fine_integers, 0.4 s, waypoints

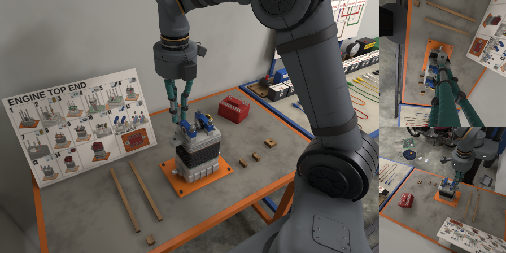R 516 -6 269, -1 -1 -100, 51 86 -2, 14. Base. Camera 36 242 684, 65 -39 -65, -50 -87 2
51586,-640,26900,-8318,-30269,250,1439,0,0,0

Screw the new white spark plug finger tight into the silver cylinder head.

51716,610,22515,-6683,-30651,142,0,6,-12,0
